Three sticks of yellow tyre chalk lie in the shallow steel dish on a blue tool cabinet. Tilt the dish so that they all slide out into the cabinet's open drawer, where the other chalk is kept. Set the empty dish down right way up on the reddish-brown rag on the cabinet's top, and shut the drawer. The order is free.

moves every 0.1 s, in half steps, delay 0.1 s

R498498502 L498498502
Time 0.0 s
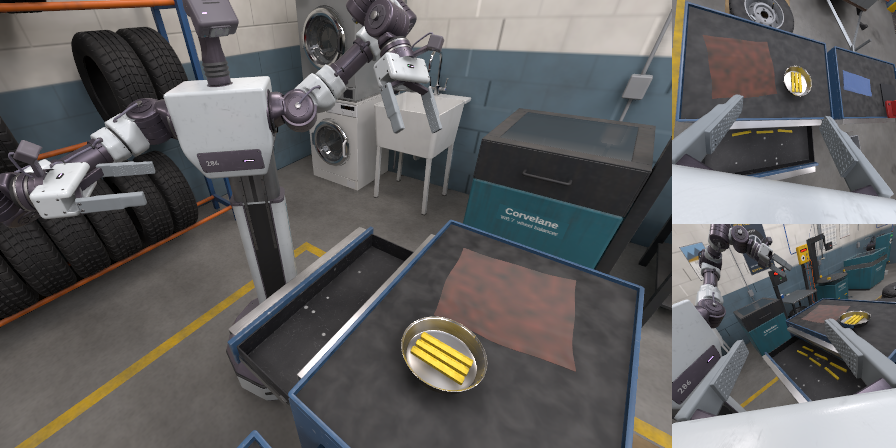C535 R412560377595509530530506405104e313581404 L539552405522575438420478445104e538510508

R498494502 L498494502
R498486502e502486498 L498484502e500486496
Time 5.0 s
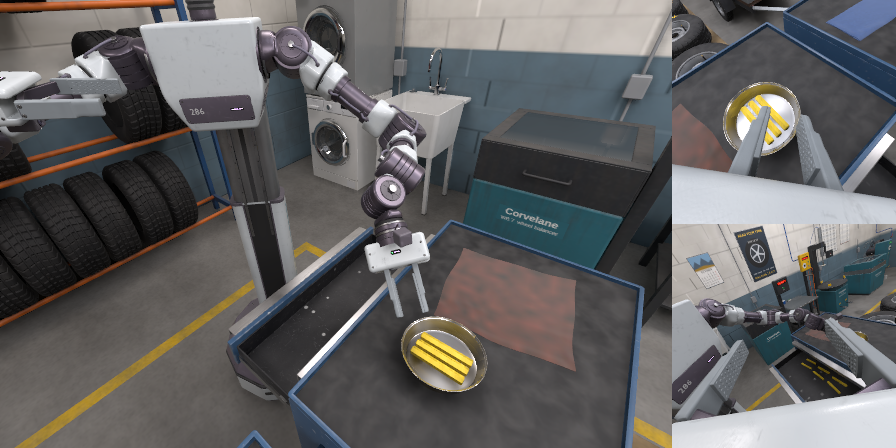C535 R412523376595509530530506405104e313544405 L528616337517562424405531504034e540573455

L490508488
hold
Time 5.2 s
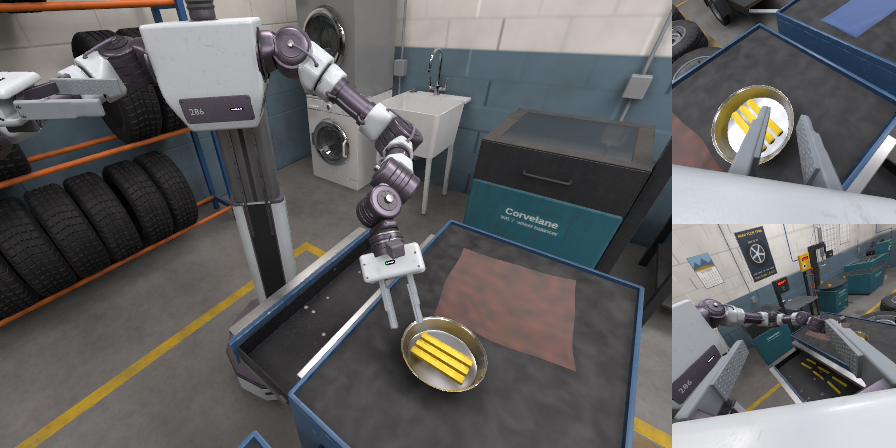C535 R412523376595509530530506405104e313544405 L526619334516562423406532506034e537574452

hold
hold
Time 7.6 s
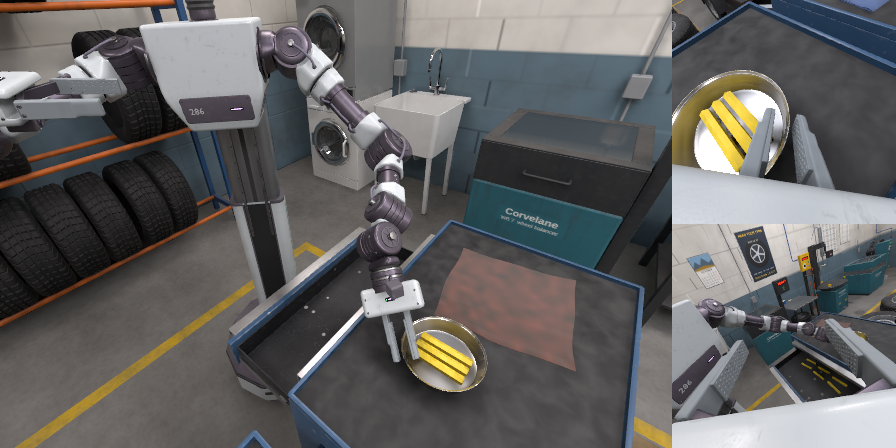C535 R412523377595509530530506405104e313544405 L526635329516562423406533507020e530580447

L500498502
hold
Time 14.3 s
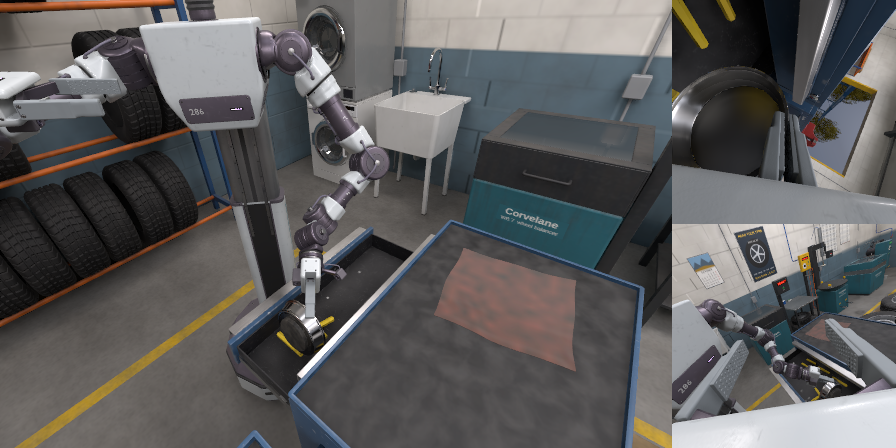C535 R412523376595509530530506405104e313544405 L477650363500539408511408462004e519597467

hold
hold
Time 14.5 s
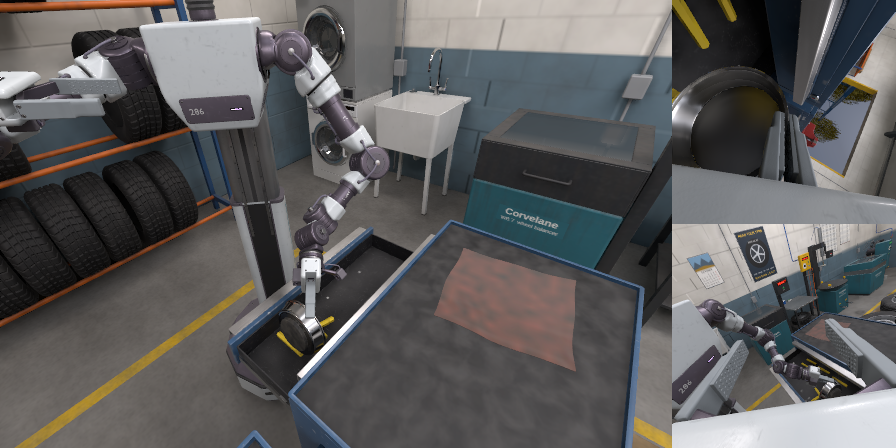C535 R412523377595509530530506405104e313544405 L477650363500539408511408461004e520597467

hold
hold
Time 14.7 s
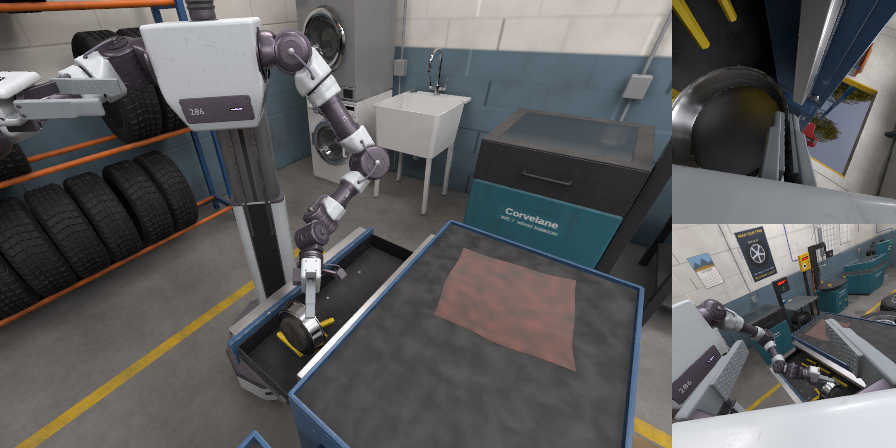C535 R412523377595509530530506405104e313544405 L477650363500539408511408461004e520597467

hold
L500496502
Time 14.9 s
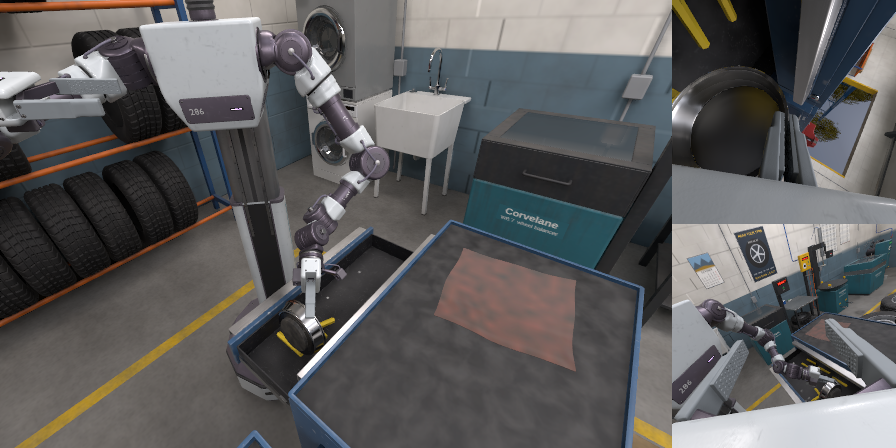C535 R412523377595509530530506405104e313544405 L477650363500539408511408461004e520597467

hold
hold
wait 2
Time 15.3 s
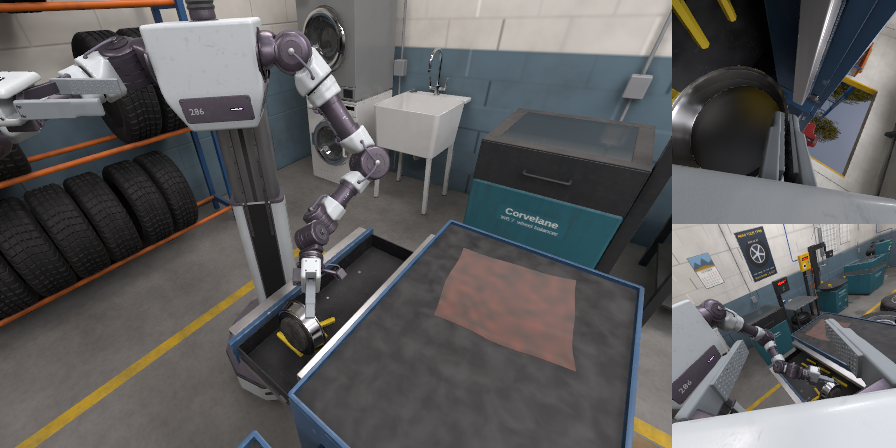C535 R412523377595509530530506405104e313544405 L477650363500539408511408461004e520596467

hold
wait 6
L496484500500502498500
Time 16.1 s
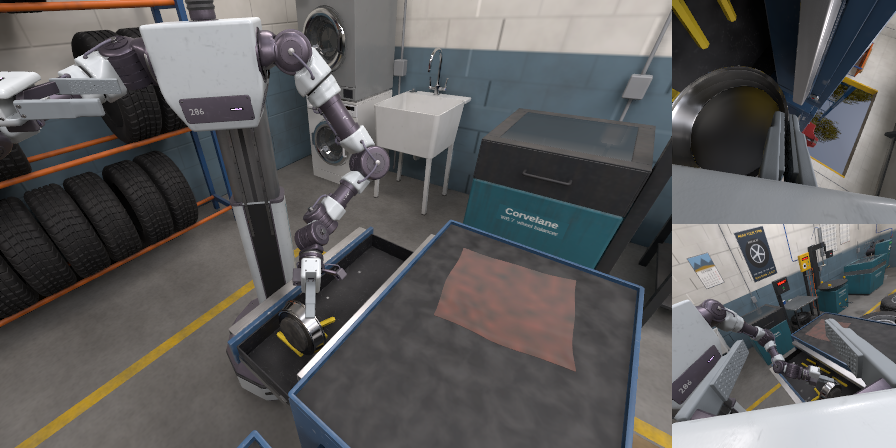C535 R412523377595509530530506405104e313544405 L477650363500539408511408461004e520596467

L492468500502504492500
L488444498504508482500
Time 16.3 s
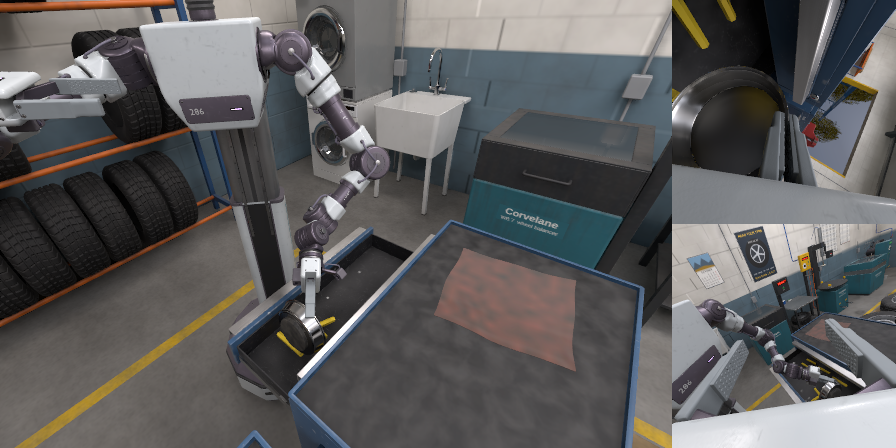C535 R412523377595509530530506405104e313544405 L477649363500539408510408461004e520596467

L484424496503514476500
L484412496505516472500
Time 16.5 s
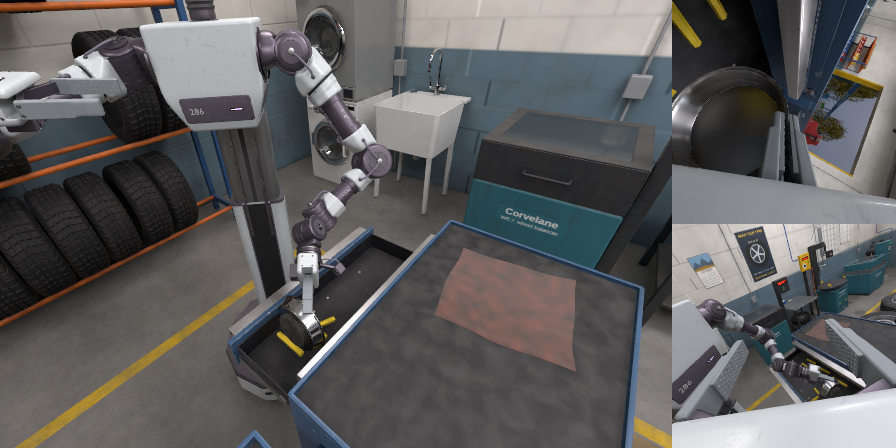C535 R412523377595509530530506405104e313544405 L476644363500541409503409459004e522595466

L486410498505516470500
L492412498505516470500
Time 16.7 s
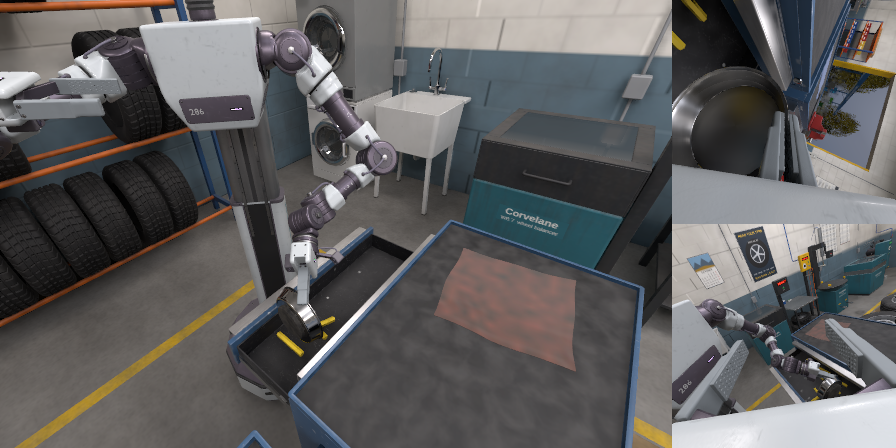C535 R412523377595509530530506405104e313544405 L474635362499543410491410457004e525592464

L498414498505516468500e527464465
L510420498505516468500
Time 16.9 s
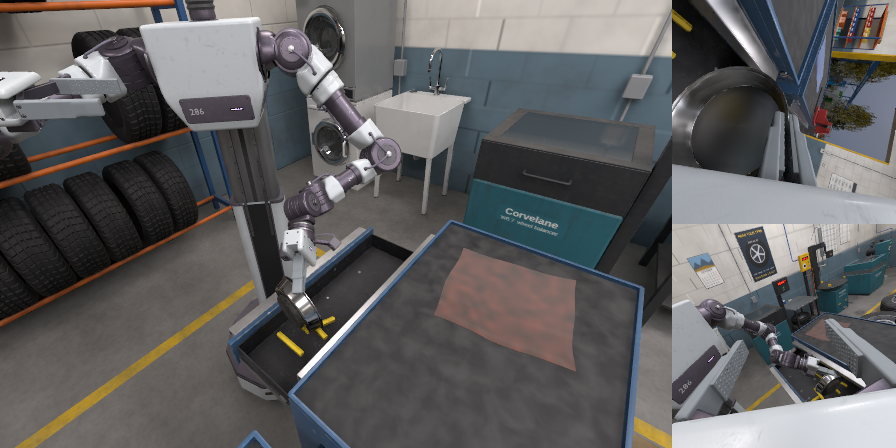C535 R412523377595509530530506405104e313544405 L473626362499545411478413456004e528589462

L520428500505516470500
L532440501505518470500
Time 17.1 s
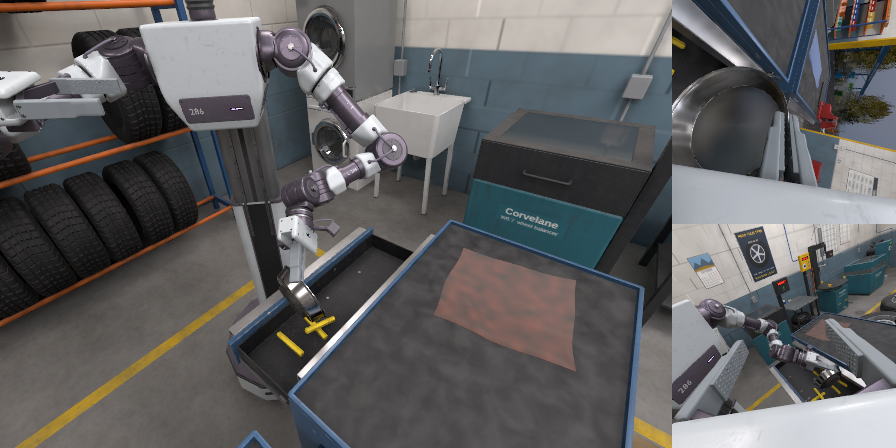C535 R411523377595509530530506405104e313544405 L474617362499548412464418456004e531584458

L544452503505518468500
L554464507507516468500
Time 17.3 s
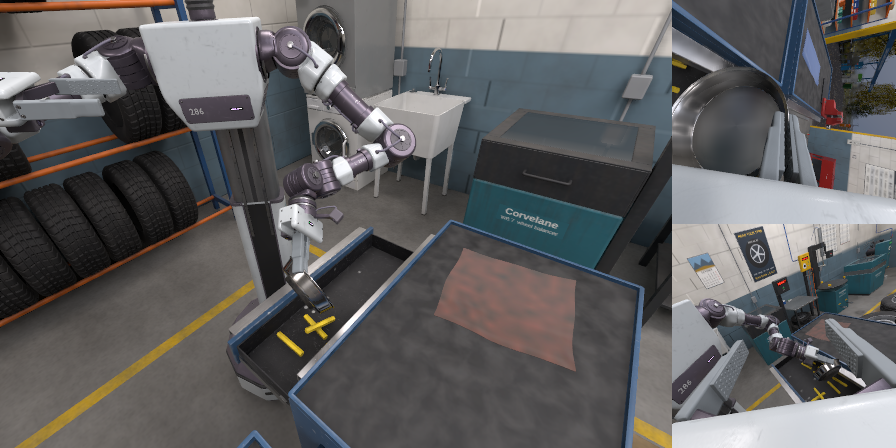C535 R411524376595509530530506405104e313544405 L477611361499550413452423457004e537577456

L560476509507516468500
L566484508507516468500
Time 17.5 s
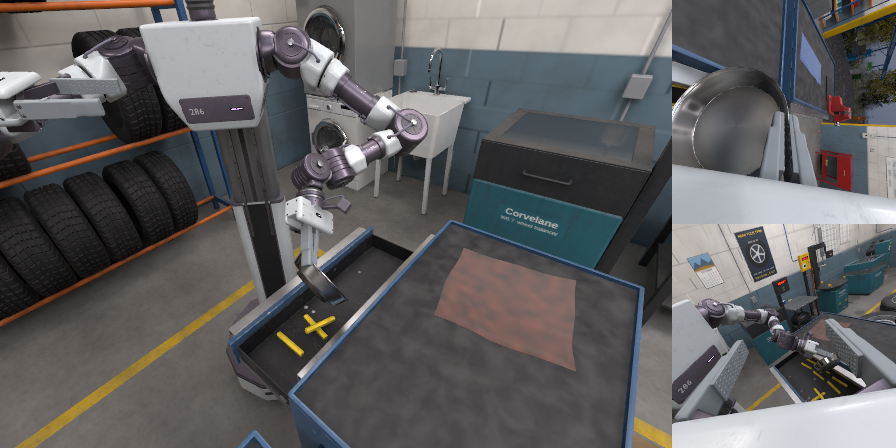C535 R412523377595509530530506405104e313544405 L482607361500552414441431458004e543568456

L566494508507516470500
L568498508507516468500
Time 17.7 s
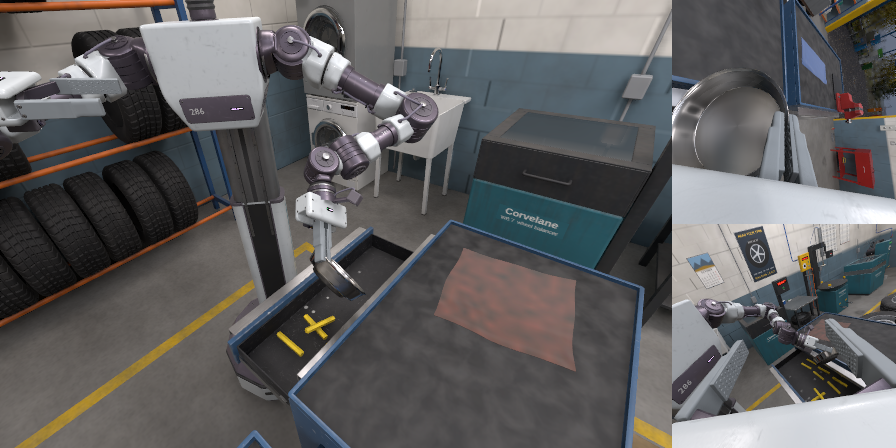C535 R412523377595509530530506405104e313544405 L490605362501554416430440461003e548560457

L568502508507516468500
L570506510507516468500
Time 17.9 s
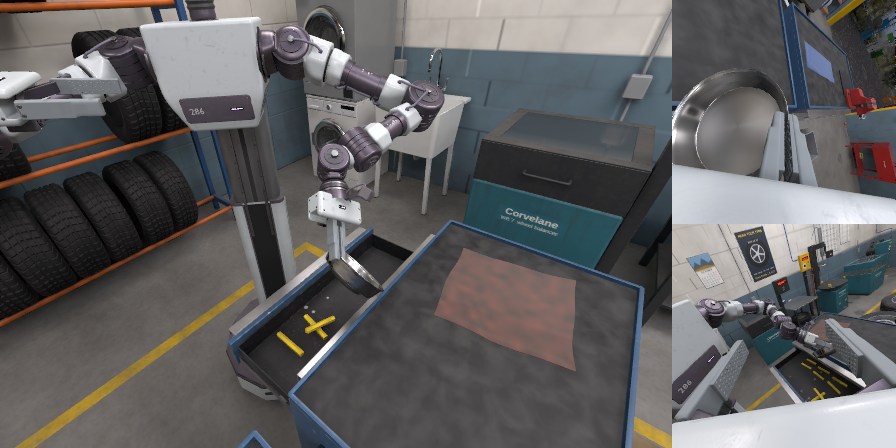C535 R412523377595509530530506405104e313544405 L497605362502556417422450464003e551554460

L574508510507516466500
L574510510507516466500
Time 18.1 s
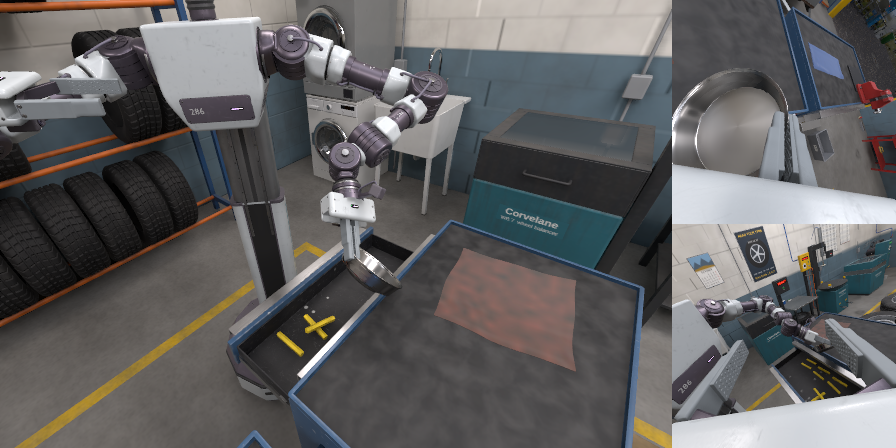C535 R412523377595509530530506405104e313544405 L505606363504558418414460468003e553549463

L574512512509516468500
L574516512509516468500
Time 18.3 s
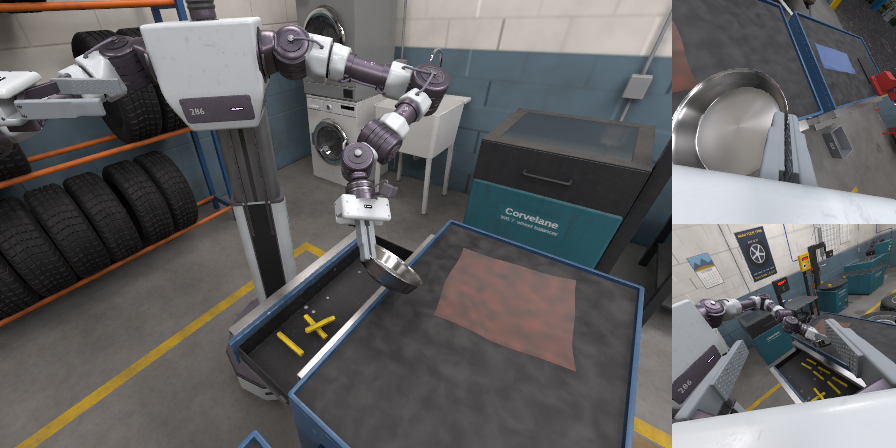C535 R412523377595509530530506405104e313544405 L513607364506559420408472472003e555546466

L576518512507516466500
L576520514507516468500
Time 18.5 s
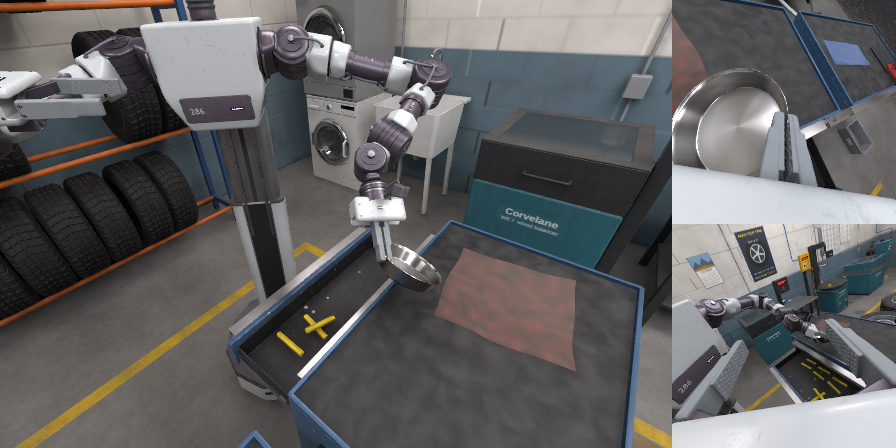C535 R412523377595509530530506405104e313544405 L521609365508561421404484478003e556543469

L578522514507516468500
L580522514507516468500
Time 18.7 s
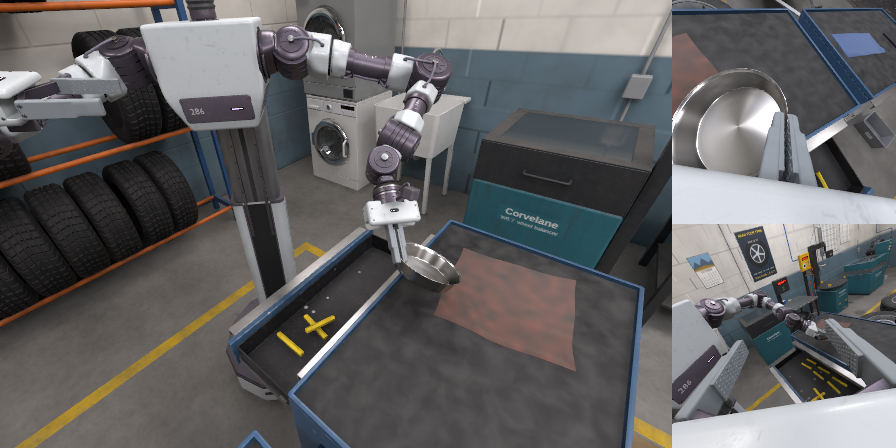C535 R412523377595509530530506405104e313544405 L530612366511562422401497484003e557541471

L582524516507516466500
L582526516505514466500
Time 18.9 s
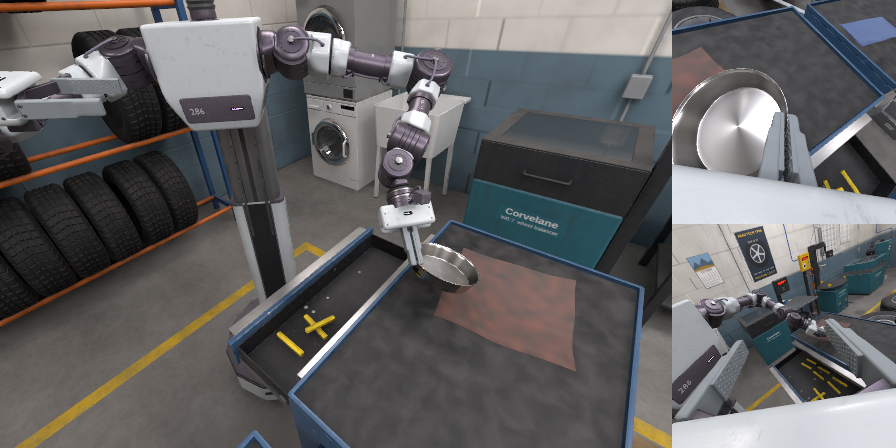C535 R412523377595509530530506405104e313544405 L539615367513563423401509490004e557539473

L582530516505514468500
L584532514505512472500
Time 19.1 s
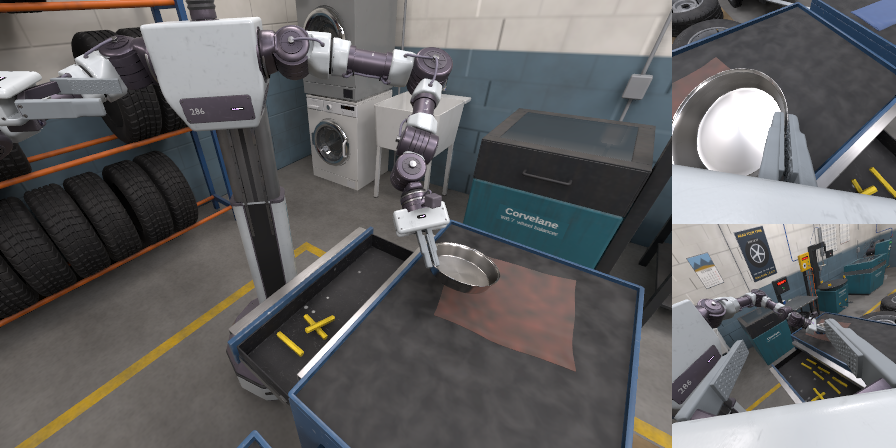C535 R412523377595509530530506405104e313544405 L548618368516562423402521496004e558539474

L584534512505510478500
L570542508504506486500
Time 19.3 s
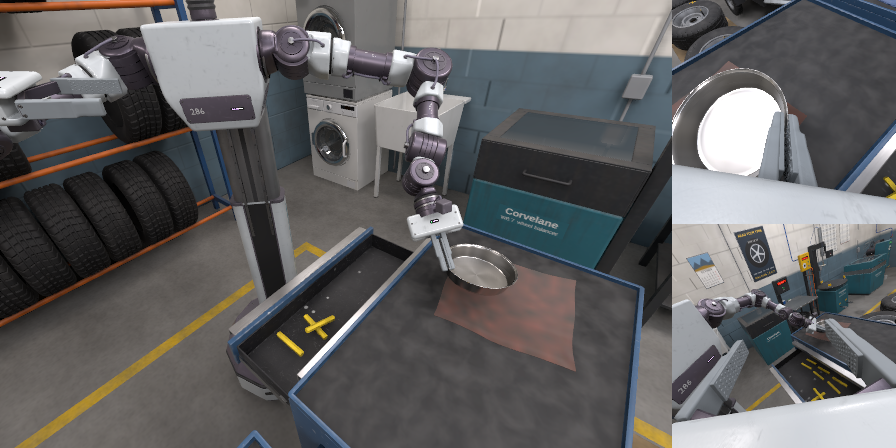C535 R412523377595509530530506405104e313544405 L558622369519562424405531502004e558539475

L554548507
L530544505
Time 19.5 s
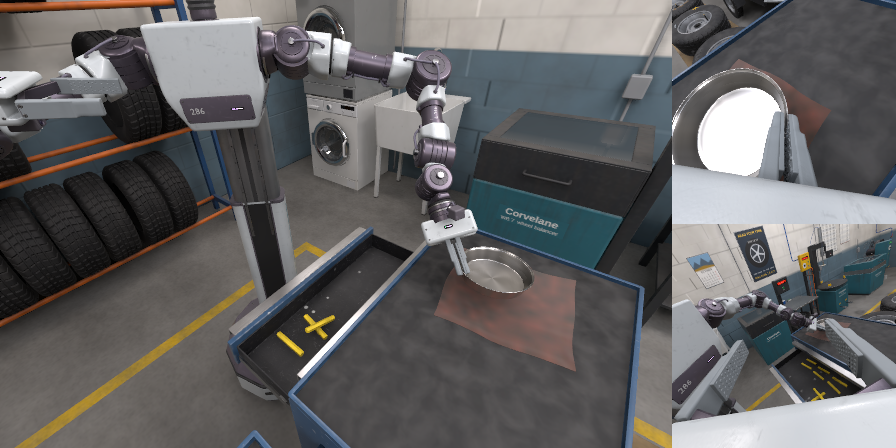C535 R412523377595510530530506405104e313544405 L566626370519562424407536505004e557541474

L510534504
L500522504
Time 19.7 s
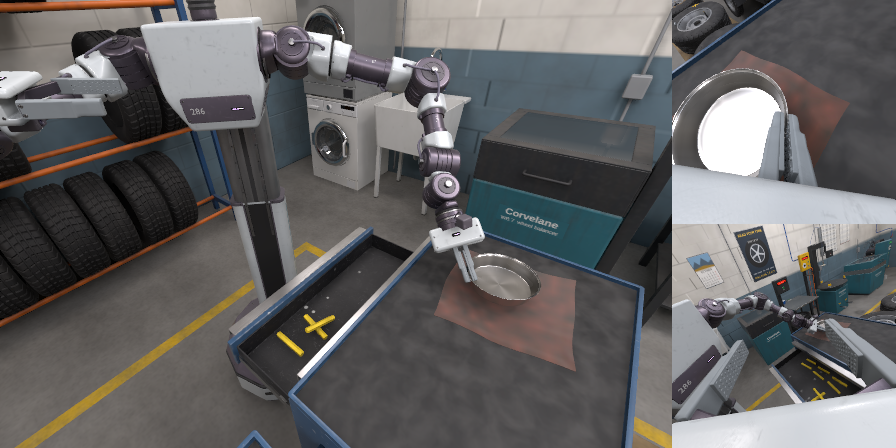C535 R412523377595510530530506405104e313544405 L570632370519562424407536506004e556544473

L496510502
hold
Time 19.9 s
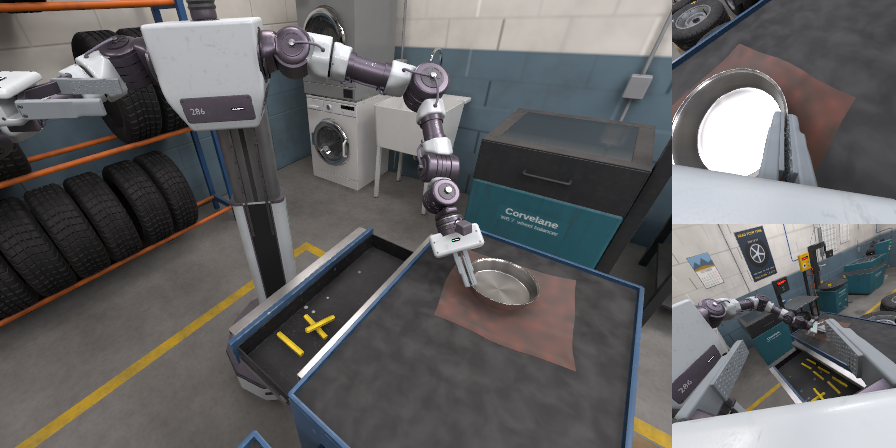C535 R412523377595509530530506405104e312544405 L570635370520562424407536505003e556547472

hold
hold
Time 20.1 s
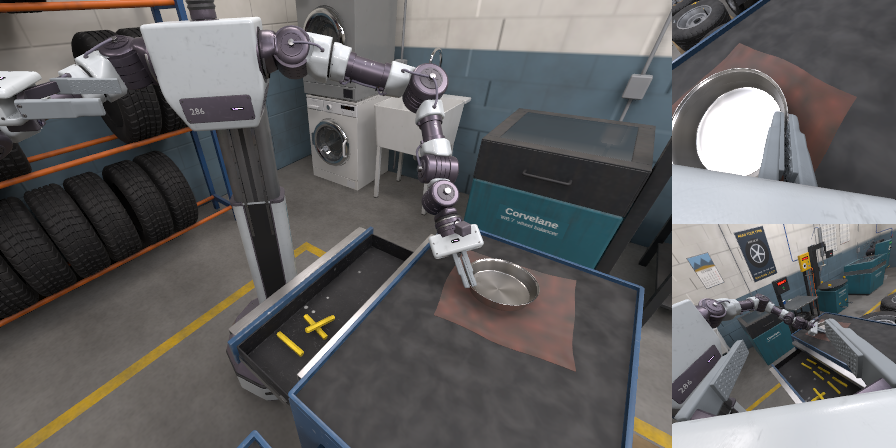C535 R412523377595509530530506405104e312544405 L570635370520562424407537505003e555547472

L498500502498500500528
hold
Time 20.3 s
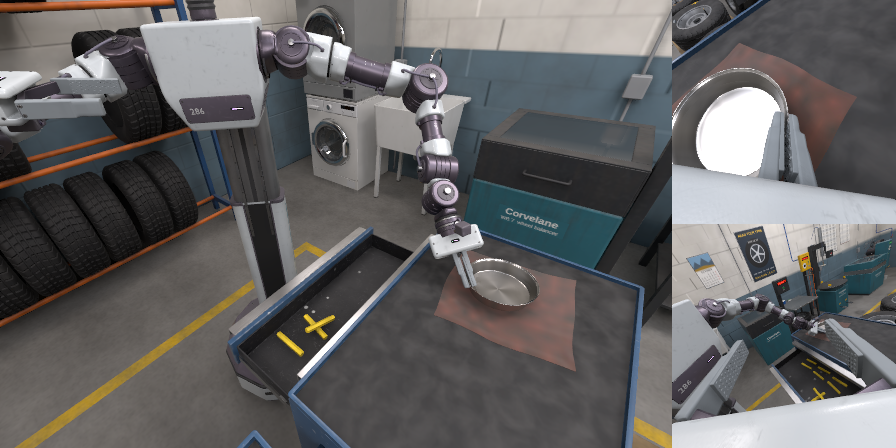C535 R412523377595509530530506405104e313544405 L570635370520562425407537505003e555547471

L498500502500500500500
hold
